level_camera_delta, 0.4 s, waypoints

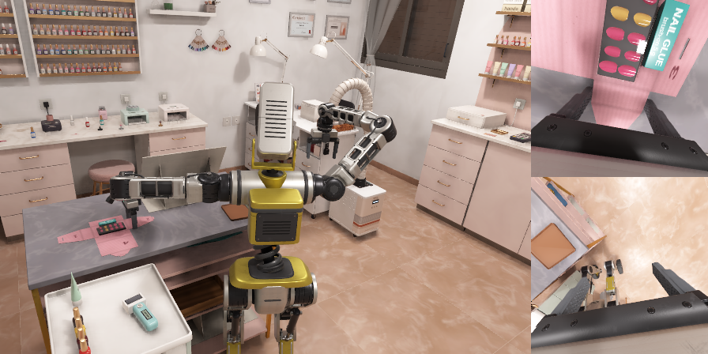R 285 581 1580, 0 100 0, 99 0 11, 110. L -547 885 1437, 1 100 0, -54 0 84, 91. Base. Camera 898, 2 41 91, 100 -6 0

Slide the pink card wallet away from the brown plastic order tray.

R500500500 L432500510500500501497 B500500500
